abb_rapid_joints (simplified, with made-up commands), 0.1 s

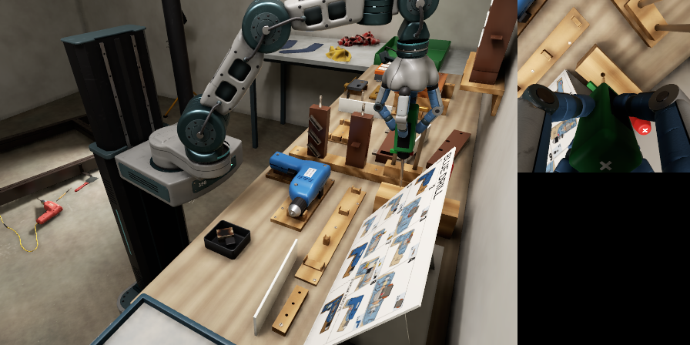R joints 8 -44 27 62 10 84 17, 613 236 262, 10 5 -99, 98 15 11, 34, tips 0 -25 156, 26 0 157, 0 28 157, -27 0 157. Torso joints 575. Base. Camera 806 -537 624, -53 65 -55, 79 62 -3
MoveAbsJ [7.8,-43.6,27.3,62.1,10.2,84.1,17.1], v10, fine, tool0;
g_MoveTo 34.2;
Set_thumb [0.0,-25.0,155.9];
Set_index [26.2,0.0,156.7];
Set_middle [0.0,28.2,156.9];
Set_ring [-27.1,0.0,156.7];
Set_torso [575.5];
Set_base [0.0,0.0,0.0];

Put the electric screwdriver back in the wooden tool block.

MoveAbsJ [8.9,-44.7,27.3,62.2,8.8,83.6,18.6], v50, fine, tool0;
g_MoveTo 19.6;
Set_thumb [0.0,13.0,129.1];
Set_index [-26.9,0.0,109.4];
Set_middle [0.0,-26.1,110.2];
Set_ring [25.9,0.0,110.3];
Set_base [-0.1,0.0,0.0];
